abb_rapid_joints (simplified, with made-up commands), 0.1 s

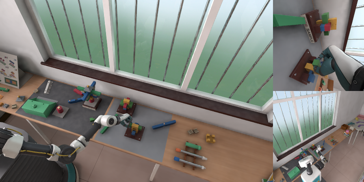R joints 19 40 67 4 -43 -13, 502 -659 69, -1 -67 -74, 100 -1 0, 10, tips 15 28 124, 15 62 126, 7 45 63, -10 43 56, -22 41 51. Torso joints 331. Base. Camera -99 -854 1228, 62 17 -77, 31 -95 4
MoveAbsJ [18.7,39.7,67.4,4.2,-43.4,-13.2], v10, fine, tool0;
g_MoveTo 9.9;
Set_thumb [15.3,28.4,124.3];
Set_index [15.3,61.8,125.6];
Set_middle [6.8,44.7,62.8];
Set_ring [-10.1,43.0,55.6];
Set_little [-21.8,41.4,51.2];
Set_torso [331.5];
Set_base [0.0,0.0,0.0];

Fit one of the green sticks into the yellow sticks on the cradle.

MoveAbsJ [18.8,39.2,66.4,2.6,-42.5,-12.2], v80, fine, tool0;
g_MoveTo 0.0;
Set_thumb [17.1,42.3,120.3];
Set_index [17.4,48.5,121.5];
Set_middle [6.7,44.7,62.7];
Set_ring [-10.2,43.3,55.4];
Set_little [-21.2,40.8,51.3];
Set_base [-0.2,-0.2,0.0];
